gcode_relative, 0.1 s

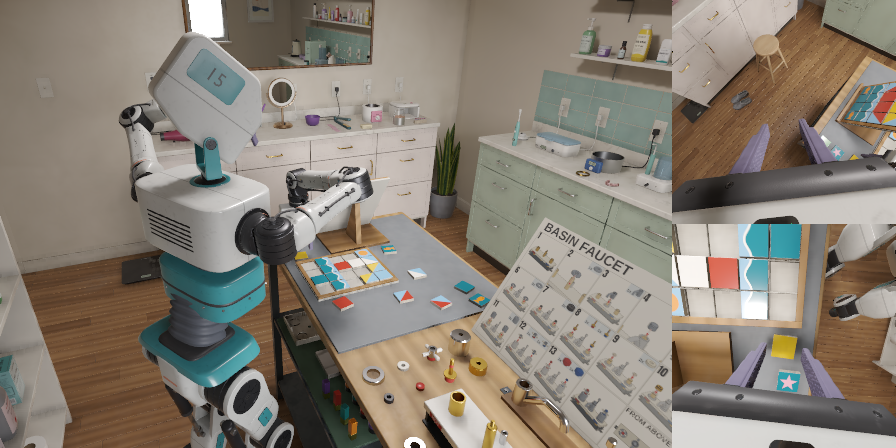R 440 27 52, 1 0 -100, -80 60 -1, 64. L 503 321 370, 48 13 -87, 26 -97 0, 55. Base. Camera -624 -900 850, 72 52 -45, 59 -81 1

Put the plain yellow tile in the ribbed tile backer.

T1 G91 G1 X0.1 Y0.0 Z-7.0 A-0.4 B0.4 C-0.5 S64.3
